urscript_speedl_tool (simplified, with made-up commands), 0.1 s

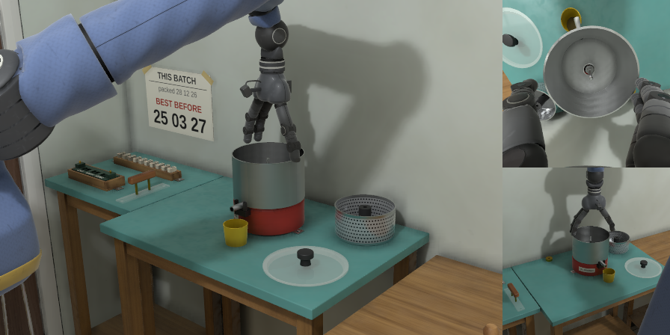R 36 479 1595, -2 100 -1, -50 0 87, 152, tips 0 -97 174, 15 96 175, -15 96 175. Camera 684, -1 32 95, 100 3 0

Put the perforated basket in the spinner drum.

speedl(in_tool([-0.137, -0.193, -0.026, 0.00, 0.00, -0.67]), a=5)
rq_move(0)
set_thumb([0.000, 0.032, 0.003])
set_index([0.000, 0.000, 0.000])
set_middle([0.000, -0.023, -0.001])
